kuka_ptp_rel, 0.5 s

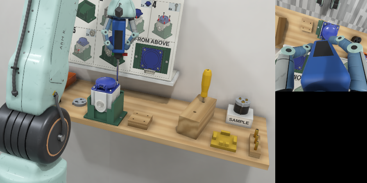R joints 0 8 86 -1 83 -75, 429 -7 265, -12 -2 -99, 25 97 -5, 42, tips 0 -26 145, 38 6 146, -12 18 142. Torso joints 205. Base. Camera -474 -350 591, 85 26 -46, 32 -95 6

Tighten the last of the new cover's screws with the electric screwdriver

PTP_REL {A1 -0.01, A2 0.01, A3 0.21, A4 -0.01, A5 -0.21, A6 0.01}
GRIP(26.8)
